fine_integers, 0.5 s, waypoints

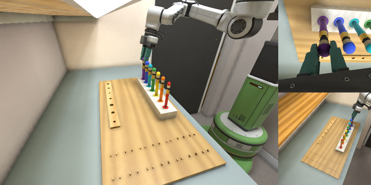R 798 -152 1096, 25 7 -97, -26 97 0, 25. Camera 1030 531 1293, -24 -83 -51, -96 28 1
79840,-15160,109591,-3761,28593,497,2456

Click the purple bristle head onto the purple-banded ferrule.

79838,-15109,108210,-3771,28690,485,43
